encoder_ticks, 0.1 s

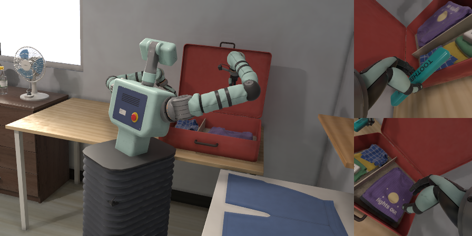R joints 109 76 -63 103 133 -102 60, 502 -192 352, -16 -8 -98, 88 45 -18, 35, tips 13 15 104, 18 63 105, 3 63 106. L joints 47 78 -20 114 107 -81 30, 508 278 184, 0 0 -100, -80 59 0, 25, tips 13 -22 104, 18 -59 105, 3 -60 105. Torso joints 188. Base. Camera -958 -1194 748, 69 66 -31, 71 -70 8
3292,2910,1331,3219,3562,884,2735,35,13,15,104,18,63,105,3,63,106,2580,2934,1819,3345,3269,1125,2386,25,13,-22,104,18,-59,105,3,-60,105,188,0,0,2048

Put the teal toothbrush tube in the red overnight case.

3292,2910,1331,3218,3562,884,2735,35,13,16,104,18,63,105,3,63,106,2651,2867,1769,3321,3285,1090,2348,10,14,-38,99,17,-47,102,3,-53,103,188,0,0,2048
